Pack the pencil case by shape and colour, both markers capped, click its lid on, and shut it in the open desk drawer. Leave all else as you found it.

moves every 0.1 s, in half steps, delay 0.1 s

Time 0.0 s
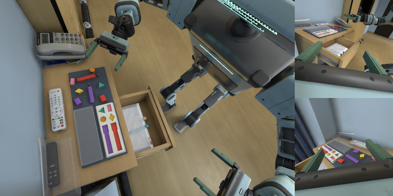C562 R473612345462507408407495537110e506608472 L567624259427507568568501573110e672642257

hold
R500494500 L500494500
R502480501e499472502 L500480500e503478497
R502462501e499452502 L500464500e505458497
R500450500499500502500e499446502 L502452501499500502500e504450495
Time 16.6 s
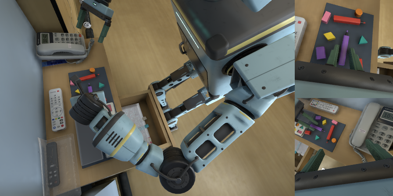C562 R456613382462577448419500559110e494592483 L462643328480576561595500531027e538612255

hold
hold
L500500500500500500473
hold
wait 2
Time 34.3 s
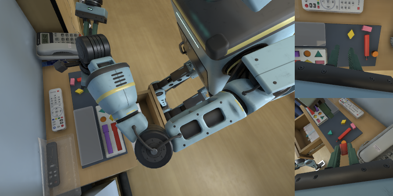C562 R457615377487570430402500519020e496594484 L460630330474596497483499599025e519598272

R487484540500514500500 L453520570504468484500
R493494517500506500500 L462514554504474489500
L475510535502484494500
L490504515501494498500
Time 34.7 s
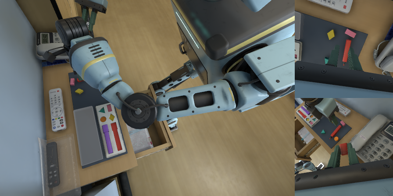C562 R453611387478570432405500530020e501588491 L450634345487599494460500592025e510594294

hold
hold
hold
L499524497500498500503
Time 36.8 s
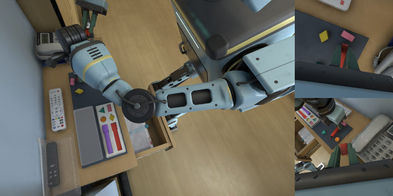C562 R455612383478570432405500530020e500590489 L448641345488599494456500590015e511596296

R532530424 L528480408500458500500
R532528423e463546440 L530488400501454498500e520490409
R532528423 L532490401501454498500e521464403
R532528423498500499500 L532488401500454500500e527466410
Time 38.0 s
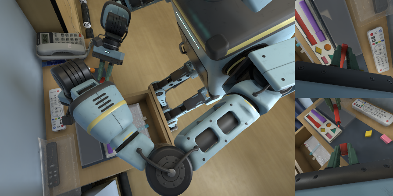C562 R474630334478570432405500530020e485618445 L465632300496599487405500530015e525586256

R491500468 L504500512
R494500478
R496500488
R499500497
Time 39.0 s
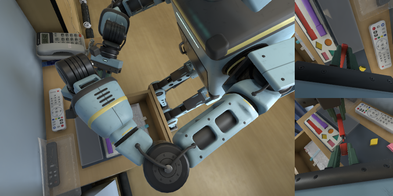C562 R473631327478570431405500530020e483620437 L466632303496599487405500530015e524587257

L501498503e496484499
R500502496 L502500505e499488497
R498500493 L502500505
R497498490 L502500507
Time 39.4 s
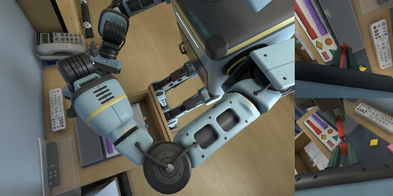C562 R473631326478570431405500530020e483620437 L467632304496599487405500530015e523584257

R497500490 L503502510
R497500490 L502500511
R495500490 L504500512
R495500490497500501500 L505500510503500499500
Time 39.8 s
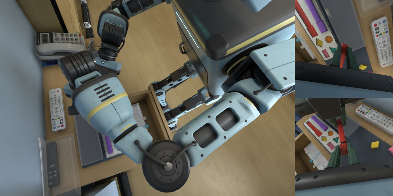C562 R472631324479570431405500530020e483620434 L467632306496599487405500530015e523584258

R496498488 L505500515
R494498487 L505498519
R495498485495500502500 L505498519505502498500
R495498485
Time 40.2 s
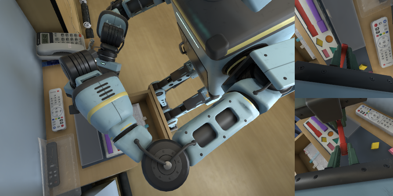C562 R472631323479570432405500530020e483619434 L467632306496599486404500529015e522584258

hold
hold
R497498492497500501500 L505500515
R499498497 L503500510505502498500
R499498502 L501498503503502499500
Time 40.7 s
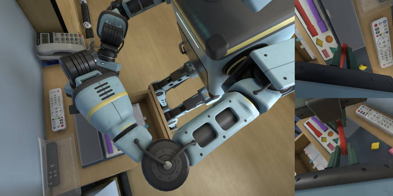C562 R472631323479570432405500530020e483619434 L467632306496599486404500529015e523584258

R500500504500502500500 L499498497
R500500504
L498500495500500500500
hold
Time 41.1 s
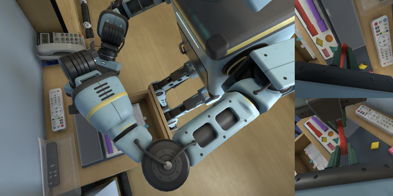C562 R472631324478569431405500530020e483620434 L467632306496599487405500530015e523584258

L500500496
L500500500
hold
hold
hold
L500500500
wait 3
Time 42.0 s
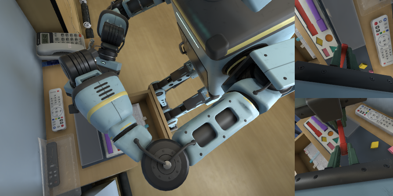C562 R472631324478570431405500530020e483620435 L467632307496599487405500530015e522584258

L500500500500500500510
hold
hold
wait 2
L496490488
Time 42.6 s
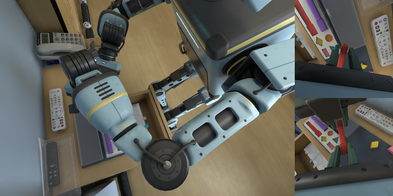C562 R472631324478570432405500530020e483620435 L467632307496599487405500530025e522584258

L492474471
L499470465497508501500
L514480471494520504500
L526486472488532508500
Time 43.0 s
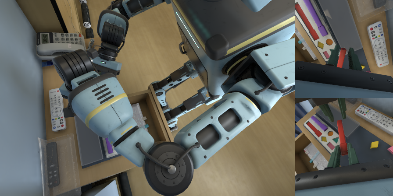C562 R472631324478570432405500530020e483620435 L466628302495599486405500532025e524581255

L534486468485544511500
L535484464482550512500
L538484463482550512500
R507502488500492500500 L537482465484548513500
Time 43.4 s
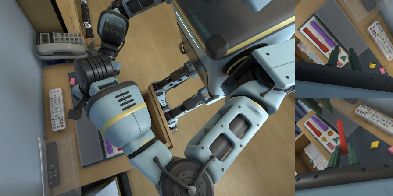C562 R472631324478570431405500530020e483620435 L473625295482596479420498560025e531579246

R518502466500482500500 L537482467486548514500
R528504444500470500500 L537484467488550515500
R537506428500462500500 L537484467489550517500e582484449
R541508422500458500500 L536482469493550519500
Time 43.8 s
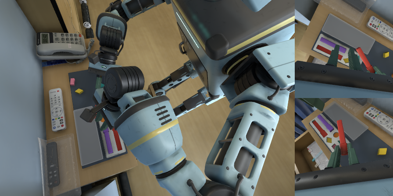C562 R476631317488570429402500517020e482619430 L481621287463591480448498586025e545576235

R543506422499456502500 L535482471495550519500
R543508422499456502500 L535482471495550519500
R541512424500456500500 L531480469496550520500
R531520443500466500500 L531484476497542518500
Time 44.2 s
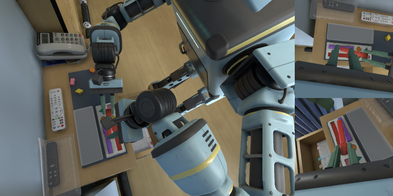C562 R485633300511570429401500484020e480615414 L489617281444583493485498599025e568574225

R516530470500484500500 L530488484497532514500
R506528491500494500500 L520490493497520507500
L507496498
L502502501500502500500
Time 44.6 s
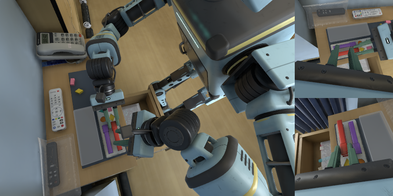C562 R490639292523570432405500468020e482615405 L495614277436577506510500599025e588573222

L500502500
hold
hold
R500504500
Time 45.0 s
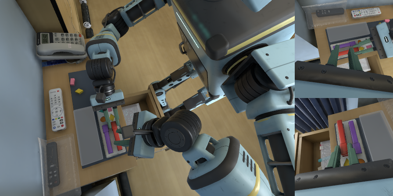C562 R490639292523570432405500468020e482615405 L495614277436577507511500599025e589573222

R502508501
R502510501
R500510500
R498508499
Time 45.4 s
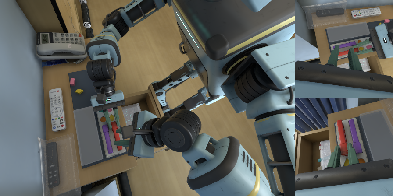C562 R490640292523570432405500468020e482616406 L495614277436577507511500599025e589573222

R498504499
R498504499
R500504500
hold
